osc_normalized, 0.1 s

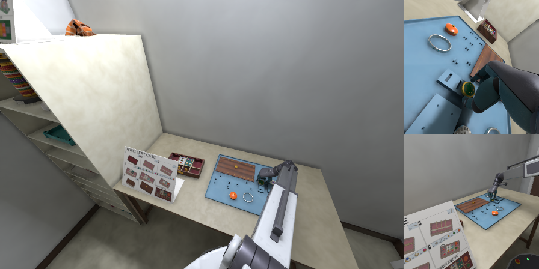R 493 -400 32, 1 0 -100, 52 85 0, 20, tips 15 24 122, 15 82 123, 6 36 87, -8 31 79, -18 32 70. Base. Camera 37 151 934, 76 -17 -63, -22 -98 0

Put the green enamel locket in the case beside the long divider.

[0.000, 0.000, 0.000, 0.000, 0.000, 0.000, 0.59, 0.000, 0.000, 0.000, 0.000, 0.000, 0.000, 0.000, 0.000, 0.000, 0.000, 0.000, 0.000, 0.000, 0.000, 0.000, 0.000, 0.000, 0.000]
